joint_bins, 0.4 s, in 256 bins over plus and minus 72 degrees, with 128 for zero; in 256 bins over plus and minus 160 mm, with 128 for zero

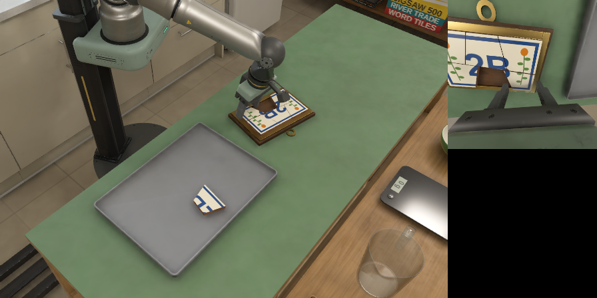R joints -121 -59 -124 81 -43 78 29, 538 -253 41, -21 11 -97, -46 -89 0, 58. Torso joints 513. Camera 693 -1129 864, -16 64 -75, 96 27 2

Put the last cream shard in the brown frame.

147 146 134 151 116 95 135 150 128
